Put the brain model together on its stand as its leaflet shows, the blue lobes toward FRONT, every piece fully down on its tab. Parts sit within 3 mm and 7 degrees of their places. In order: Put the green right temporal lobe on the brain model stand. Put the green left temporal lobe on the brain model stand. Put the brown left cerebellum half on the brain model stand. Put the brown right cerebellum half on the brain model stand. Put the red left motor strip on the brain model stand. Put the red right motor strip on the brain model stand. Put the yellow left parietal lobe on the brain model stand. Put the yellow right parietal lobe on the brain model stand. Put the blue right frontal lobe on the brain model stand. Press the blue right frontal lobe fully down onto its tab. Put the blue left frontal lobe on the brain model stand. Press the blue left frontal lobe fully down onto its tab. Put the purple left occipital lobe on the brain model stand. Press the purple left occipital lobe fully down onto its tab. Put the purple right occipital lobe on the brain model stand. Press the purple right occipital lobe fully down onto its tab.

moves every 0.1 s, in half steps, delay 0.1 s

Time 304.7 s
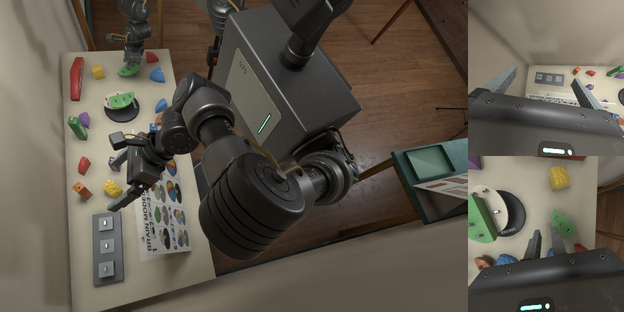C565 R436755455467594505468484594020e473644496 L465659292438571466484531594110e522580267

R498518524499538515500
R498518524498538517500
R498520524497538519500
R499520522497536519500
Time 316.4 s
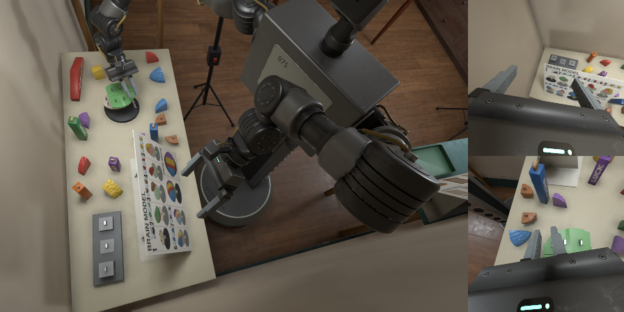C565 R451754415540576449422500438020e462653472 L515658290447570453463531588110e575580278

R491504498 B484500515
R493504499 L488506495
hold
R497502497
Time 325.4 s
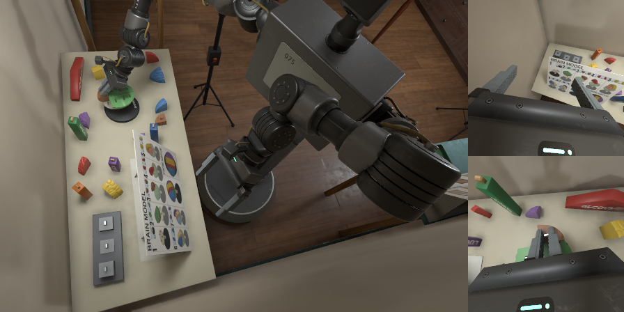C565 R417759418441576473458500591011e467656477 L518659290448571451461531587110e580580280

hold
hold
hold
R503500500500500500516
R503498500
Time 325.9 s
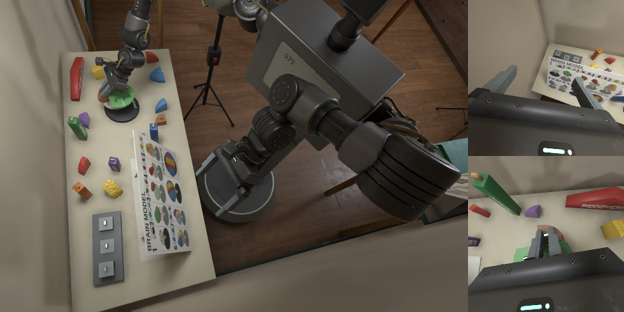C565 R417760418441576473458500591011e467656477 L518659290448571451461531587110e580580280

R504490501
R506478503
R506472503
R506474503
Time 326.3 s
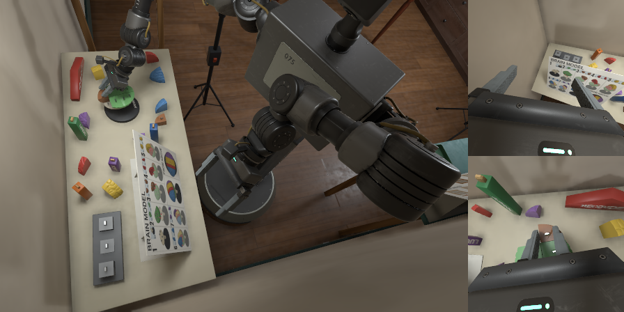C565 R418757419441576473458500591027e468654479 L518659290448571451461531587110e580580280

R504484501
R501492501
hold
hold
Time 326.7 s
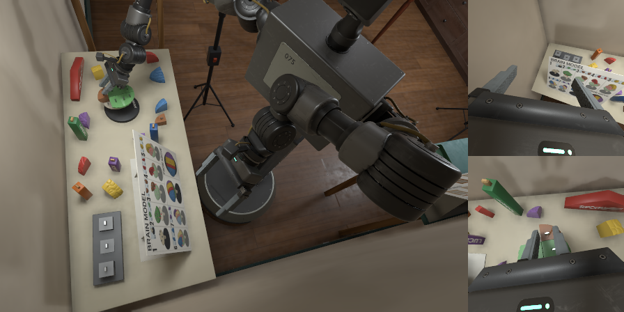C565 R418755419441576473458500591027e468653480 L519659290448571451461531587110e580580280

hold
hold
R534490493500500497500
R567482486501502496500
R596478482503504494500
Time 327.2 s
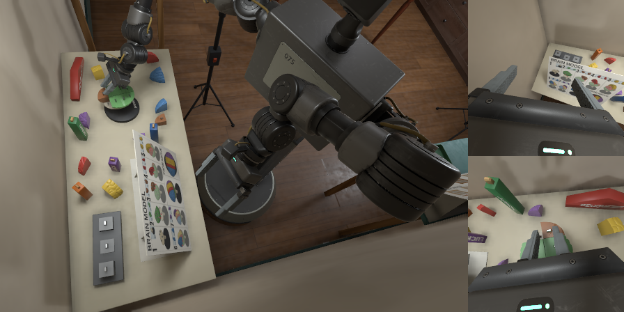C565 R424753418443577473458500591027e469652482 L518659290449571451461531587110e580580280

R608480481504504493497
R614486480503504491500
R615496479504504490500
R614510477504504490500e486522476
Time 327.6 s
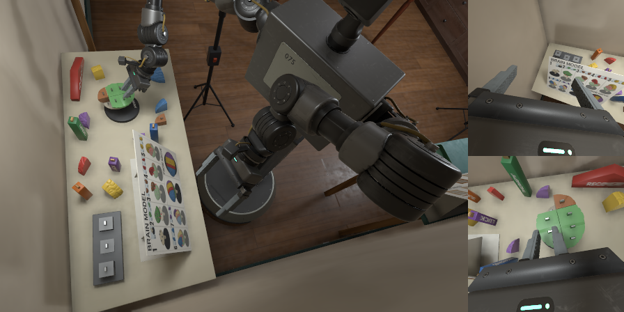C565 R446750414446581477461500592024e470652483 L519659290448571451461531587110e580580280

R614522478504504490500
R605540478503504491500
R600556481503504491500
R589568484504504493500
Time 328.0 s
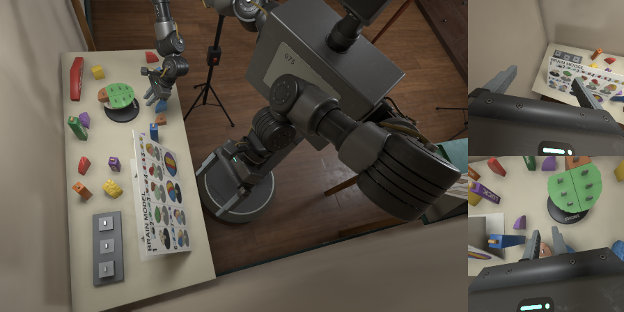C565 R465756410450584480463501593024e467659477 L518659290449571451461531587110e580580280

R572570488504504493500
R545562493
R517546494501502499500
R503526497500502500500
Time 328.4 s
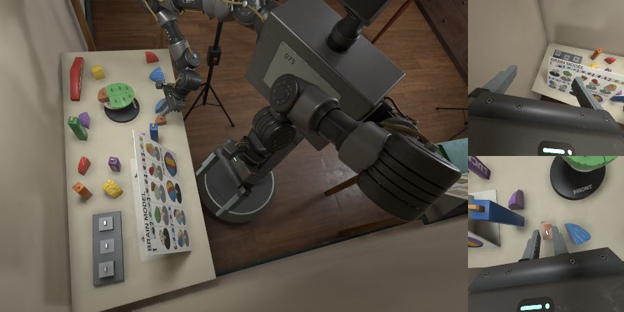C565 R477768408453587483465500594024e469676469 L519659290448571451461531587110e580580280

hold
R500502500
hold
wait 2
R499516499
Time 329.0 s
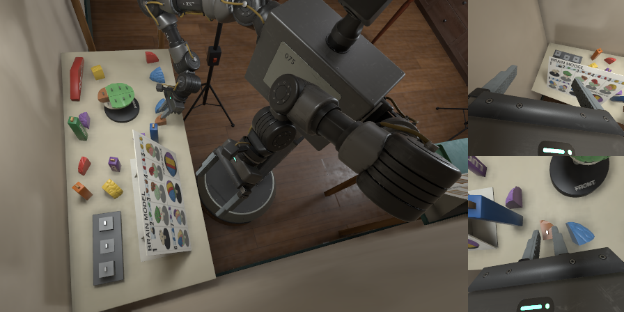C565 R477771408453587483466500594024e469679467 L519659290448571451461531587110e580580280

R496532499
R496536499e497512483
R497530497
R500522497
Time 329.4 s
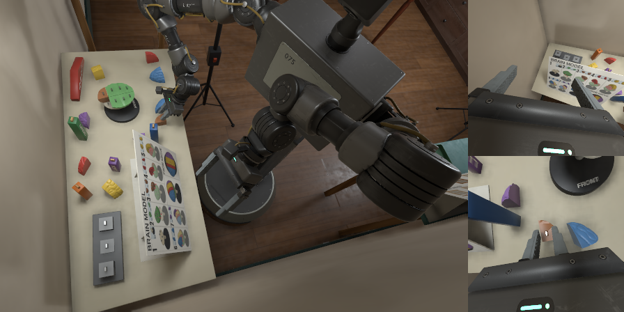C565 R477775407453587483466500594024e469681465 L519659290448571451461531587110e580580280

R499516499
R500510500
R500504500
hold
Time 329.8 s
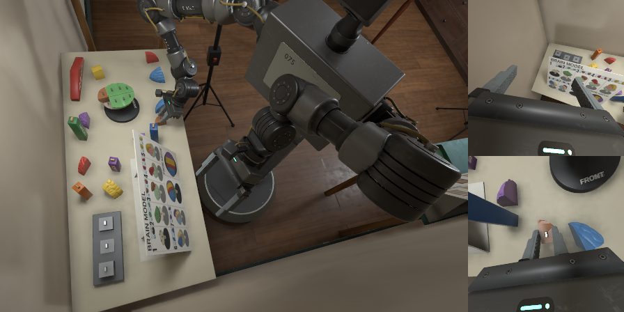C565 R476779407453587483466500594024e469682464 L519659290448571451461531587110e580580280

R501500499500500500476
hold
R500500500
hold
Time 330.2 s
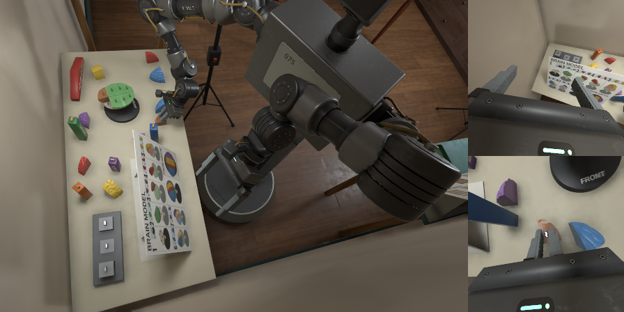C565 R476779407453587483466500594006e469682464 L518659290448571451461531587110e580580280

hold
hold
R500470500501496499500
R496440499503490497500
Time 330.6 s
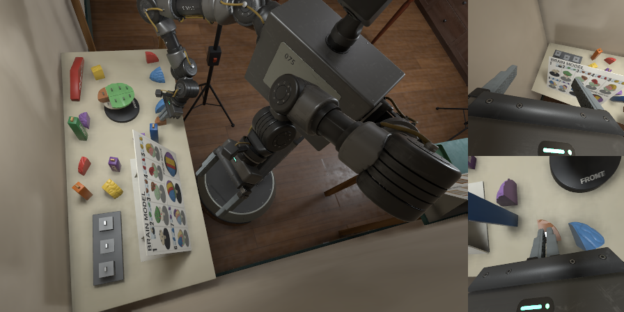C565 R476779407453587483466500594005e469682464 L518659290448571451461531587110e580580280

R489426498505478494500
R481428496507466493500
R474432498508460491500
R470434500508460491500
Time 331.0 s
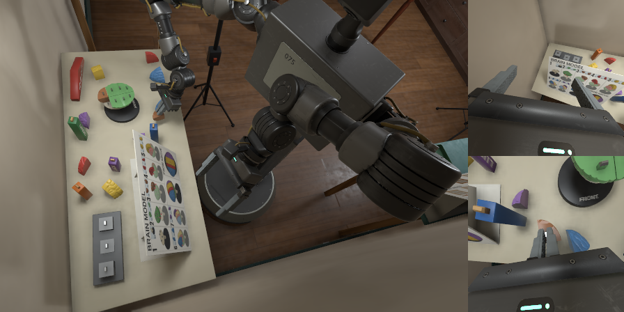C565 R473765406459589478450498587005e467670470 L519659290448571451461531587110e580580280

R466436501508460491500
R463438501507460493500
R457440499505460494500
R455446499505460494500
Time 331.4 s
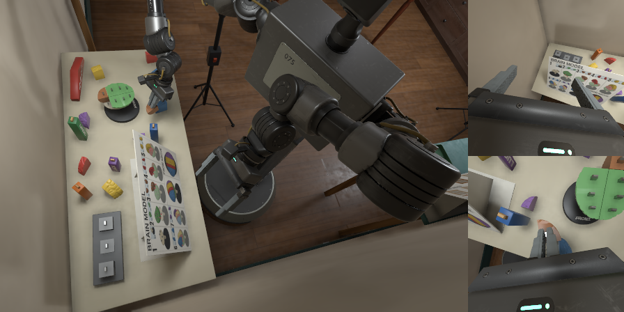C565 R467752406471592473428498570005e466655477 L518659290448571451461531587110e580580280

R448452498503460494500
R440458496503458494500
R435468497501458496500
R435474497500460497500
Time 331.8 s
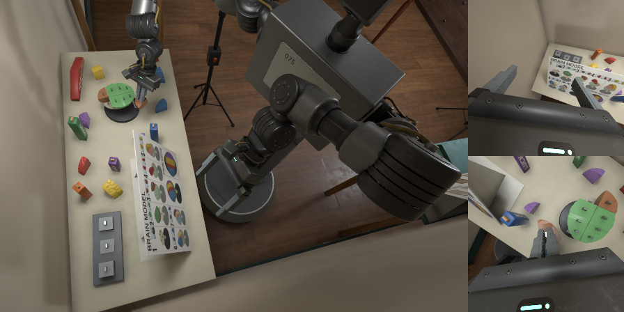C565 R456743405483593468411500547005e468647482 L519659290448571451461531587110e580580280

R432482497497460497500
R430488495497460497500
R429494497496460499500
R429498497496460499500
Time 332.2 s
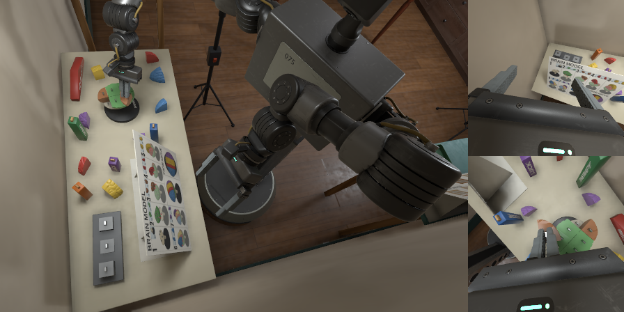C565 R442740405495593463402502520005e468646481 L519659290448571451461531587110e580580280

R429502497494460500500e476502461
R429504497492460500500e469506452
R431512498492460500500e468510443
R438522499492460500500e468518435
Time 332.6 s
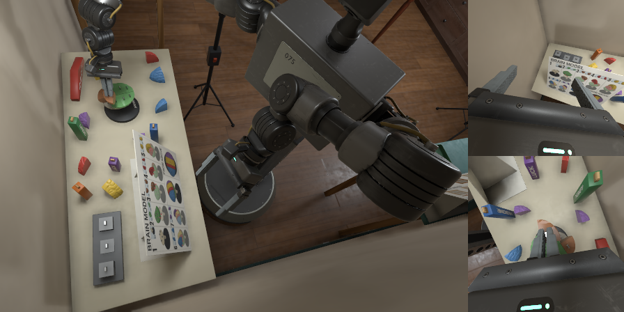C565 R426741404508591458401503489005e461648471 L519659290448571451461531587110e580580280

R456538500490460502500
R479554502490462502500
R498558511490468502500
R506550520492476500500
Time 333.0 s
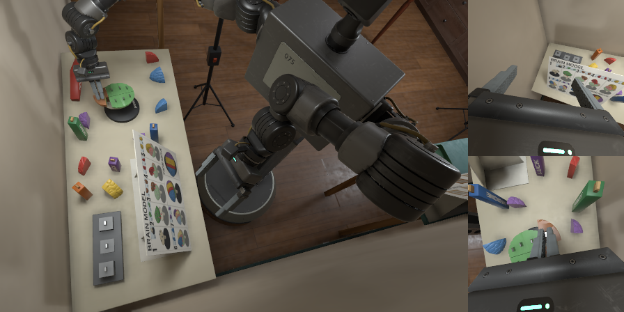C565 R420749404518588456406502466005e457652461 L518659290448571451461531587110e580580280

R509536522
R509524517499496501500
R505510510
R503504506500500500500
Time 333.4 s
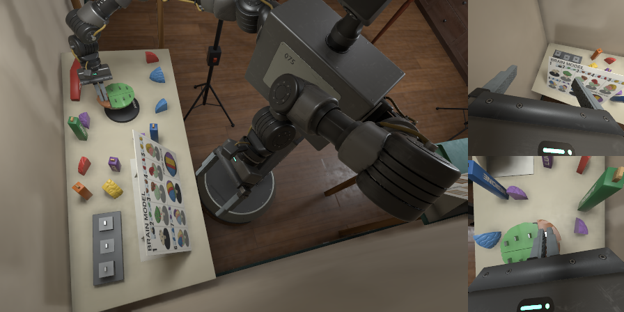C565 R422756408521587455409500458005e457656458 L518659290448571451461531587110e580580280

hold
hold
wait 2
R500502503
R500504506
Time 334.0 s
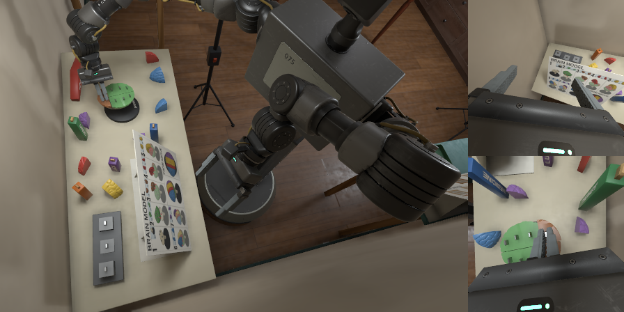C565 R422756409521587455409500458005e457656458 L518659290448571451461531587110e580580280

R502504504
R500504503
R501506501
R501508501
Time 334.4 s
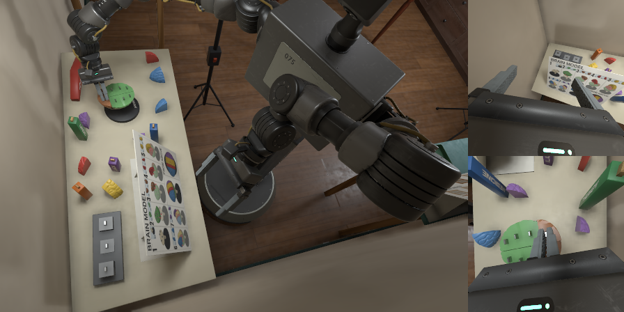C565 R422757409521587455409500458005e457657458 L518659290448571451461531587110e580580280

R501510501
R500510500
R500510500
R500510500
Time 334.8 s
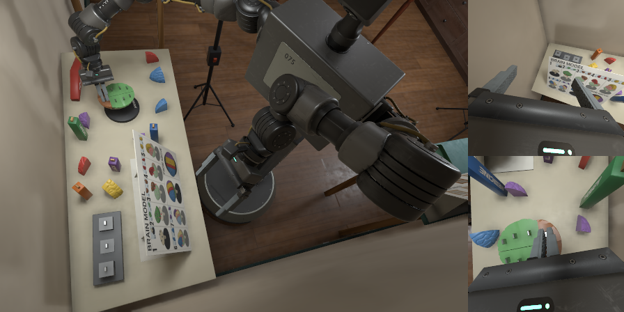C565 R422759410521587455409500458005e457658457 L518659290448571451461531587110e580580280

hold
hold
hold
R500500500500500500515
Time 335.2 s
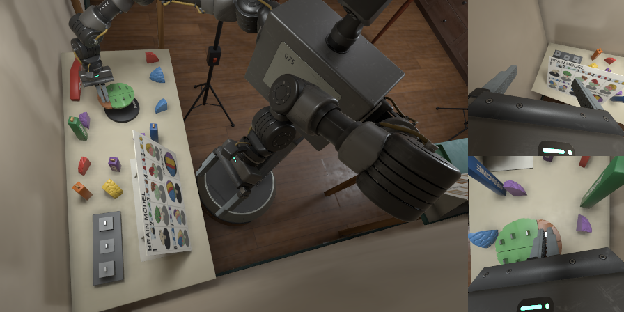C565 R422760410521587455409500458005e457659457 L518659290448571451461531587110e580580280

R500498500
R500488500
R500478503
R499474504
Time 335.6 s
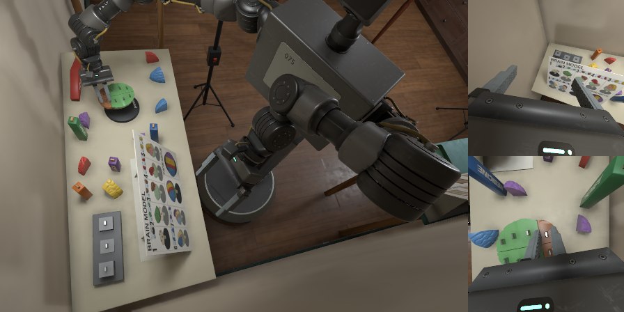C565 R422759410521587455409500458020e457658457 L518659290448571451461531587110e580580280

R499476504
R500484503
R500492500
hold
